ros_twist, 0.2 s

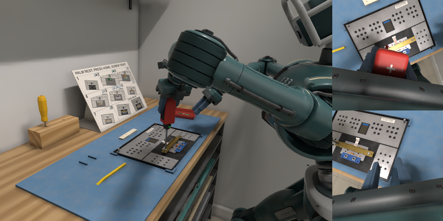R 437 -170 123, 58 32 -75, 48 -87 0, 34. L 478 61 190, 35 -25 -90, -60 -80 -1, 42. Base. Camera 165 786 458, 38 -86 -33, -91 -42 5

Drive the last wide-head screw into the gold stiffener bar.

right_twist: {linear: {x: 0.000, y: 0.000, z: 0.000}, angular: {x: 0.00, y: 0.00, z: 0.00}}
right_gripper: {position: 0.034}
left_twist: {linear: {x: -0.001, y: 0.001, z: 0.040}, angular: {x: 0.00, y: 0.00, z: -0.14}}
left_gripper: {position: 0.032}
cmd_vel: {linear: {x: 0.000, y: 0.000}, angular: {z: 0.00}}
